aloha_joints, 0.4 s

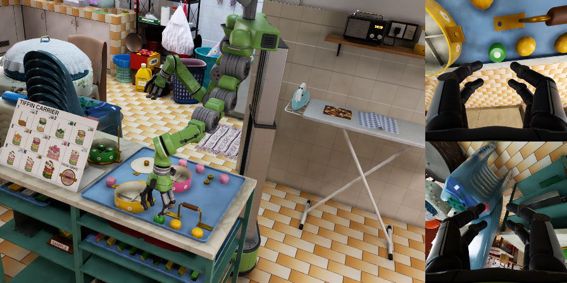R joints 9 14 -18 139 132 130 5, 516 -265 954, 52 -9 -85, -39 86 -33, 35, tips 18 -26 147, 18 25 146, -18 25 146, -18 -26 146. L joints 63 33 33 33 144 113 48, 352 731 898, 6 10 -99, -85 52 0, 48, tips 19 32 146, 18 -32 147, -18 -32 146, -18 32 146. Torso joints 724. Base. Camera 255 1835 1761, -6 -89 -46, -99 1 11
[1.107, 0.581, 0.581, 0.570, 2.506, 1.976, 0.837, 0.38, 0.019, 0.032, 0.146, 0.018, -0.032, 0.147, -0.018, -0.032, 0.146, -0.018, 0.032, 0.146, 0.154, 0.253, -0.314, 2.419, 2.312, 2.271, 0.090, 0.28, 0.018, -0.026, 0.147, 0.018, 0.025, 0.146, -0.018, 0.025, 0.146, -0.018, -0.026, 0.146, 0.724, 0.000, 0.000, 0.000]

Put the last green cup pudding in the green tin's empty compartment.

[1.106, 0.586, 0.570, 0.571, 2.506, 1.961, 0.856, 0.38, 0.019, 0.032, 0.146, 0.018, -0.032, 0.147, -0.018, -0.032, 0.146, -0.018, 0.032, 0.146, 0.153, 0.253, -0.314, 2.419, 2.311, 2.271, 0.090, 0.28, 0.018, -0.026, 0.147, 0.018, 0.026, 0.146, -0.018, 0.026, 0.146, -0.018, -0.026, 0.146, 0.724, 0.000, 0.000, 0.000]
